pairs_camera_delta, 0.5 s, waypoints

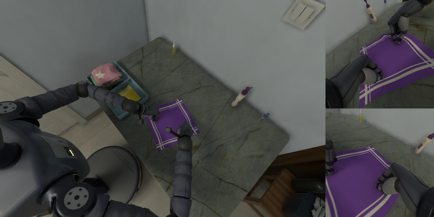R 99 131 894, -26 24 93, 56 -75 35, 0, tips 16 42 124, 17 52 126, 7 45 65, -10 42 58, -22 42 53. L -47 74 923, 11 60 79, -90 39 -17, 0, tips 13 -43 125, 18 -52 126, 6 -45 65, -10 -42 58, -21 -41 53. Base. Camera 876, -2 -44 -90

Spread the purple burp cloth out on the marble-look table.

R: position x=+0 y=+3 z=+4 rotation rx=-0.5 ry=-0.2 rz=+0.1 grip=+1 thumb thumb_x=+0 thumb_y=+6 thumb_z=-2 index index_x=+1 index_y=-8 index_z=-2 middle middle_x=+0 middle_y=+0 middle_z=+0 ring ring_x=+0 ring_y=+0 ring_z=+0 little little_x=+1 little_y=+0 little_z=+1 | L: position x=+0 y=+2 z=+3 rotation rx=-0.1 ry=-0.2 rz=+0.1 thumb thumb_x=+3 thumb_y=-9 thumb_z=-3 index index_x=+1 index_y=+10 index_z=-3 middle middle_x=+0 middle_y=+1 middle_z=+0 ring ring_x=+0 ring_y=+0 ring_z=+0 little little_x=+0 little_y=+0 little_z=+0 | base forward=-97 left=+0 turn_left=+0.0
